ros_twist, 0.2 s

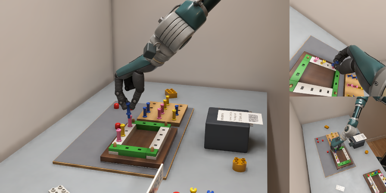R 295 -638 115, 1 -4 -100, 45 -89 4, 0, tips 14 40 124, 24 56 125, 6 52 125, -10 43 56, -22 42 51. Base. Camera 829 74 443, -60 -73 -33, -77 64 0

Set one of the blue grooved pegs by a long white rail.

twist: {linear: {x: 0.028, y: 0.005, z: -0.076}, angular: {x: -0.04, y: -0.02, z: 0.33}}
gripper: {position: 0.000}
thumb: {thumb_x: 0.000, thumb_y: 0.000, thumb_z: 0.000}
index: {index_x: 0.000, index_y: 0.000, index_z: 0.000}
middle: {middle_x: 0.000, middle_y: 0.000, middle_z: 0.000}
ring: {ring_x: 0.000, ring_y: 0.000, ring_z: 0.000}
little: {little_x: 0.000, little_y: 0.000, little_z: 0.000}
cmd_vel: {linear: {x: 0.000, y: 0.000}, angular: {z: 0.00}}
